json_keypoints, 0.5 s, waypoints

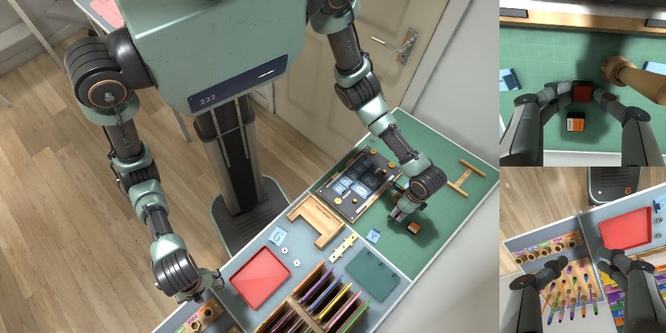R 384 -278 200, 0 1 -100, 0 100 1, 43, tips 0 -31 146, 12 30 147, -12 30 147. L 421 382 18, -1 0 -100, -27 96 0, 32, tips 0 25 146, 12 -25 146, -12 -25 146. Base. Camera 591 -153 1069, -48 15 -87, 45 89 -10
{"right": {"points": [383.6, -278.8, 319.8, 383.8, -309.8, 199.6, 383.7, -246.7, 199.9], "thumb": [0.0, -30.6, 145.5], "index": [11.5, 29.6, 146.8], "middle": [-11.5, 29.5, 146.7]}, "left": {"points": [421.9, 382.5, 138.2, 413.6, 407.4, 18.2, 427.9, 357.1, 18.2], "thumb": [0.0, 24.8, 146.0], "index": [11.5, -24.7, 146.4], "middle": [-11.5, -24.6, 146.4]}, "base": [0.0, 0.0, 0.000]}

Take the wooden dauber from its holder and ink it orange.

{"right": {"points": [384.0, -279.3, 320.0, 384.1, -310.0, 199.8, 384.0, -247.2, 200.2], "thumb": [0.0, -30.2, 145.5], "index": [11.5, 29.7, 146.7], "middle": [-11.5, 29.6, 146.7]}, "left": {"points": [421.3, 383.7, 151.9, 412.8, 409.4, 31.9, 427.7, 357.4, 31.9], "thumb": [0.0, 24.1, 144.3], "index": [11.5, -22.9, 145.9], "middle": [-11.5, -23.1, 145.9]}}
